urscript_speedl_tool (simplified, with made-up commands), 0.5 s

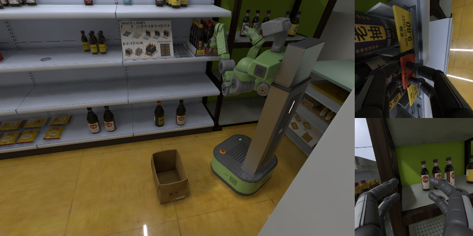R 597 334 1685, 0 -17 99, 99 11 2, 64, tips 18 -40 146, 18 40 147, -18 41 146, -18 -40 147. L 295 537 1684, -16 84 51, 7 53 -85, 0, tips 18 -9 139, 18 -23 148, -18 -22 147, -18 -5 139. Base. Camera 1489, 2 60 80, 100 -3 0

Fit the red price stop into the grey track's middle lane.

right: speedl(in_tool([0.000, 0.000, 0.000, 0.00, 0.00, 0.00]), a=5)
right: rq_move(125)
right: set_thumb([0.000, 0.000, 0.000])
right: set_index([0.000, 0.000, 0.000])
right: set_middle([0.000, 0.000, 0.000])
right: set_ring([0.000, 0.000, 0.000])
left: speedl(in_tool([0.006, 0.004, 0.012, 0.00, 0.14, -0.05]), a=5)
left: rq_move(255)
left: set_thumb([0.000, 0.000, 0.000])
left: set_index([0.000, 0.000, 0.000])
left: set_middle([0.000, -0.003, 0.001])
left: set_ring([0.000, 0.000, 0.000])
set_base([0.000, 0.000, 0.000])
